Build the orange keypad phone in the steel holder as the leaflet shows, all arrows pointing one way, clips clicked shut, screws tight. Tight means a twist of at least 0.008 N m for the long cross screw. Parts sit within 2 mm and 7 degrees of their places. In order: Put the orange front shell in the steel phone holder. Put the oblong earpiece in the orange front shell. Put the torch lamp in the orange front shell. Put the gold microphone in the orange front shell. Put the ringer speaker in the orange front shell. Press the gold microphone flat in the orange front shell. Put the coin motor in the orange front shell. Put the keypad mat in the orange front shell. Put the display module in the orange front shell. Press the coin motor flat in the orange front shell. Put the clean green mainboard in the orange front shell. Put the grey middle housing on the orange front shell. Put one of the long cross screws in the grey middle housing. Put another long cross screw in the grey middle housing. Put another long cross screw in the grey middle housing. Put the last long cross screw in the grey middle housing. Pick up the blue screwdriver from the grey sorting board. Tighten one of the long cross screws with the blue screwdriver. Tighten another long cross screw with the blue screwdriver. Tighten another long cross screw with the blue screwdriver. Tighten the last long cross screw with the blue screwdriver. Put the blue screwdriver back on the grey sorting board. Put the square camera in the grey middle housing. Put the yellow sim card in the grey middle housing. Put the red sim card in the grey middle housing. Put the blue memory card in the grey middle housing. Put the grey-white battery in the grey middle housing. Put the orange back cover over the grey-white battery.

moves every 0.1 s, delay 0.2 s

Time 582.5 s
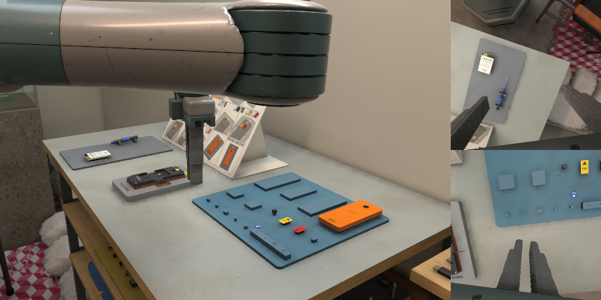C519 R491585434499600500535501406013e513514351 L388543547500600500413500549128e303480541

R547503457500490499500
R547503457500490499500
R546505458499491499500
R542508462499492499500
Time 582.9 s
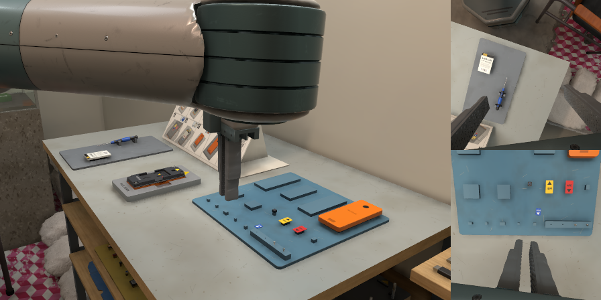C519 R508587419499600501546501411013e506513333 L388543547500600500413500549128e303480541

R536511467500493499500
R526515475
R516517484500498499500
R507512492
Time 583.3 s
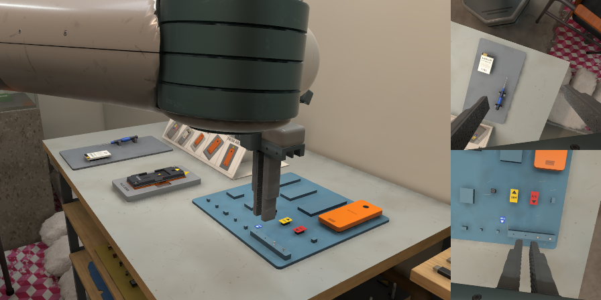C519 R521591407499600501554501416013e501512324 L388544547500600500413500549128e303480541

R502506497
hold
hold
hold
